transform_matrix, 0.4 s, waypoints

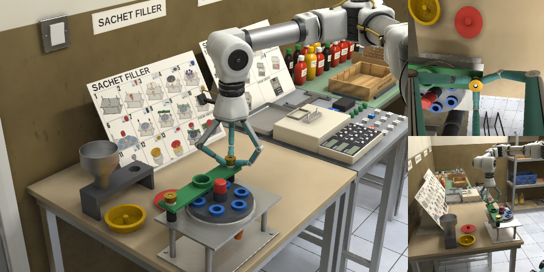R 396 -382 134, 0 0 -100, -81 -59 0, 21, tips 0 -17 167, 14 9 167, -15 9 167. Base. Camera 262 724 776, 16 -88 -44, -98 -17 -1
matrix: 0.587 -0.810 -0.001 0.396 -0.810 -0.587 0.002 -0.382 -0.002 -0.001 -1.000 0.134; gripper: 0.021; thumb: 0.000 -0.017 0.167; index: 0.014 0.009 0.167; middle: -0.015 0.009 0.167
base: 0.000 0.000 0.000

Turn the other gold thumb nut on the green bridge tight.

matrix: -0.453 -0.891 0.001 0.397 -0.891 0.453 0.004 -0.382 -0.004 0.001 -1.000 0.134; gripper: 0.006; thumb: 0.000 -0.011 0.163; index: 0.007 0.004 0.162; middle: -0.007 0.003 0.163
